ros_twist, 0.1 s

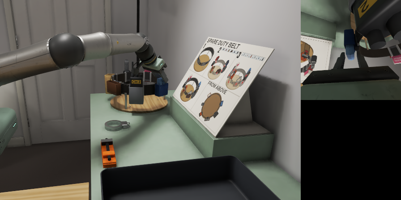R 762 199 162, 55 34 -77, -50 87 2, 36. Camera 448 -888 434, 22 92 -32, 97 -23 2

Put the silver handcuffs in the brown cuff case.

twist: {linear: {x: -0.007, y: -0.009, z: 0.060}, angular: {x: 0.00, y: 0.00, z: 0.00}}
gripper: {position: 0.036}
